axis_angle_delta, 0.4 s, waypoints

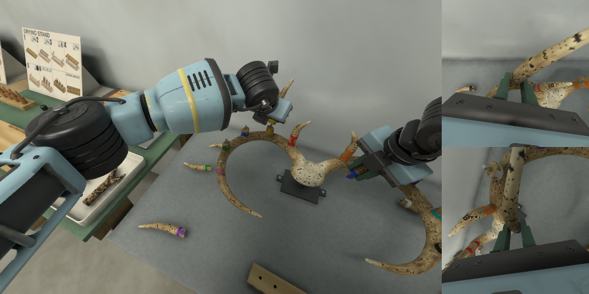R 465 -344 180, 31 -2 -95, -89 -35 -28, 21. L 640 -159 219, 53 -43 -73, -62 -79 1, 22. Base. Head 0 46. Camera 199 0 540, 70 0 -72, 0 -100 0

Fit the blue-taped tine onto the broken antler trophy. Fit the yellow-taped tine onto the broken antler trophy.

right position: 0.0 0.0 0.0; gripper: 0.1
left position: 0.0 0.1 -1.0; gripper: 0.1
base: 0.0 0.0 0.0
